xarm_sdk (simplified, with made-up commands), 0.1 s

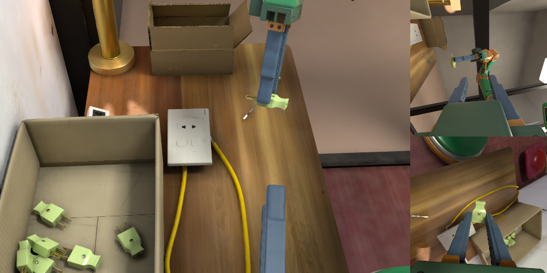R 305 -238 164, 14 45 -88, 37 80 47, 25. L 335 -15 217, -15 -97 20, 4 19 98, 40. Camera 423 257 642, -4 -66 -75, -100 5 1
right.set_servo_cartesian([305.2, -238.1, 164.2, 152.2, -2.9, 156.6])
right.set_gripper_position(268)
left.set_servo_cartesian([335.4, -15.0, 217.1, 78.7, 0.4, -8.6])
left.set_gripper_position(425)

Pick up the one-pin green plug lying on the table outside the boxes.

right.set_servo_cartesian([303.8, -181.8, 188.2, 133.2, -3.5, 162.5])
right.set_gripper_position(0)
left.set_servo_cartesian([335.9, -14.9, 216.8, 78.8, 0.4, -8.5])
